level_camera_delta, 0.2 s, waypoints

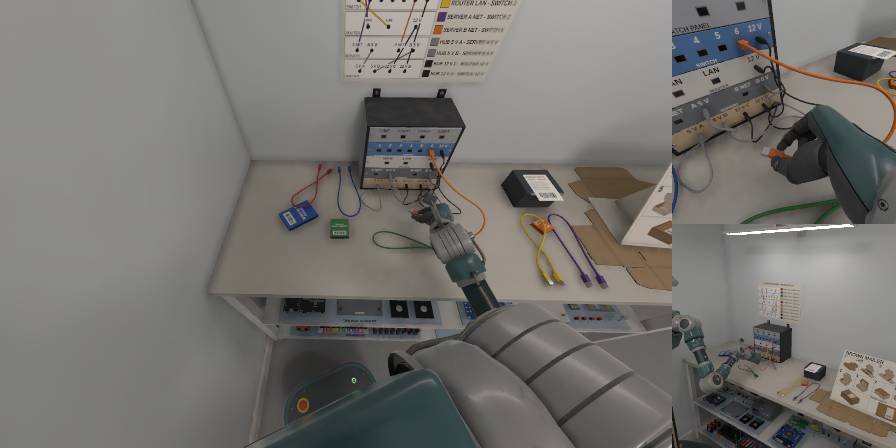R 249 571 436, -38 75 55, 80 -4 60, 1, tips 17 35 124, 17 58 126, 7 45 63, -11 43 56, -22 42 51. Base. Camera 633, 0 82 58, 100 0 0

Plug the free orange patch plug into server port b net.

R497495508500519498499t501516494i502484494m500500500r500500500l501499500 B500500500
